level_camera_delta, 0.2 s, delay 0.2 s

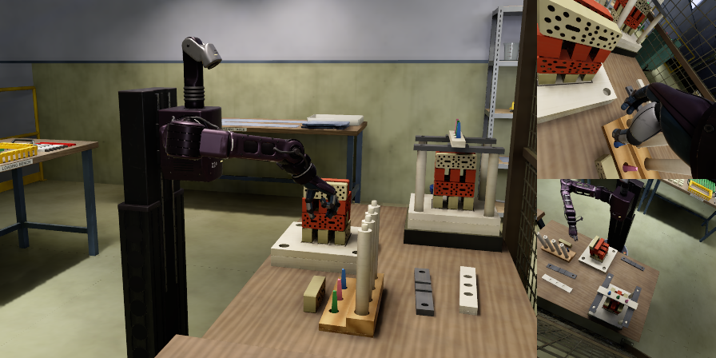R 138 397 1397, 0 100 0, 95 0 31, 34, tips 12 16 104, 20 63 105, 5 63 105, -8 34 55, -18 33 50. Base. Camera 586, 0 21 98, 100 0 0

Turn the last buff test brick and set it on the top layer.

R488552433500535500501t500500500i500500500m500500500l500500500 B500500500
